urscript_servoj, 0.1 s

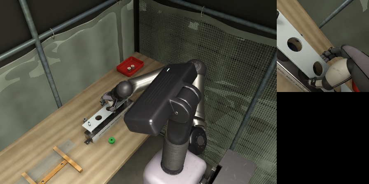R joints 142 57 40 122 -105 -54 68, 492 -167 101, 1 1 -100, 100 -1 1, 50, tips 12 8 104, 19 70 105, 5 71 105, -8 31 49. Torso joints 714. Base. Camera -101 347 977, 44 -55 -71, -79 -62 -1
servoj([2.4739, 0.9885, 0.6997, 2.1325, -1.8366, -0.9392, 1.1808])
rq_move(98)
set_thumb([0.012, 0.008, 0.104])
set_index([0.019, 0.070, 0.105])
set_middle([0.005, 0.071, 0.105])
set_ring([-0.008, 0.031, 0.049])
set_torso([0.714])
set_base([0.000, 0.000, 0.0000])

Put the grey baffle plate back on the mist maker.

servoj([2.4410, 0.9873, 0.6801, 2.1426, -1.8966, -0.9129, 1.2228])
rq_move(144)
set_thumb([0.015, 0.048, 0.092])
set_index([0.018, 0.048, 0.101])
set_middle([0.004, 0.050, 0.099])
